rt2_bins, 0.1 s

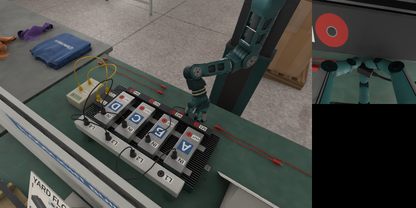R 320 -63 35, 0 1 -100, -37 -93 -1, 14, tips 0 -15 151, 10 6 150, -18 10 153. Base. Camera 911 99 769, -56 -37 -74, -57 82 3

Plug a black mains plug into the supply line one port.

0 123 123 139 119 130 135 255 128 128 128 128 128 128 128 128 128 128 128 128
